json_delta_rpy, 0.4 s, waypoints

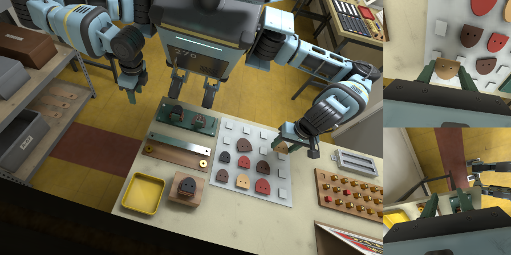R 374 -167 110, 0 0 -100, -100 0 0, 46. L 387 404 69, -2 0 -100, 0 -100 0, 56. Base. Camera 794 61 650, -55 0 -84, -23 96 15

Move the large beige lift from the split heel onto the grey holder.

{"right": {"position": {"x": 0.2, "y": -0.1, "z": -0.1}, "rotation": {"roll": 0.0, "pitch": -0.2, "yaw": 0.2}}, "left": {"position": {"x": 3.6, "y": 29.0, "z": -45.7}, "rotation": {"roll": 0.8, "pitch": -0.9, "yaw": 0.1}, "grip": 0.44}, "base": {"forward": -0.7, "left": 0.1, "turn_left": 0.0}}
